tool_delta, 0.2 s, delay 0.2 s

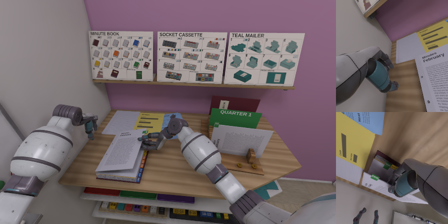R -155 626 631, -99 9 10, 8 99 -9, 0, tips 21 49 153, 34 66 154, 9 68 154. L -430 578 648, -1 100 6, 25 6 -97, 52, tips 21 -22 153, 30 -94 154, 6 -94 154. Base. Head -26 34. Camera 735, 0 56 83, 100 0 0

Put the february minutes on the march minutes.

R501515500500500500501t505527489i497487495m499488494 L500500500500500500501t500500500i500500500m500500500 B500500500
